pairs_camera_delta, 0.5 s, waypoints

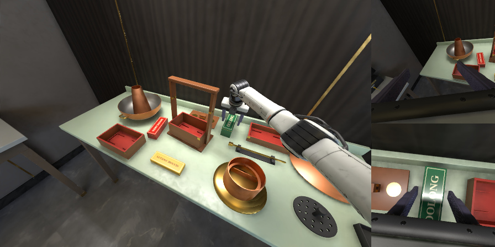R 273 -15 746, 16 53 83, 87 31 -37, 80. L -488 -54 147, -12 -27 96, 98 13 16, 128. Base. Head -6 40. Camera 524, 0 -76 -64

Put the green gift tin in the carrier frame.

R: position x=+0 y=-4 z=-3 rotation rx=+0.1 ry=+0.0 rz=+0.0 grip=-35 | L: position x=+0 y=+0 z=+0 | base forward=+0 left=+0 turn_left=+0.0
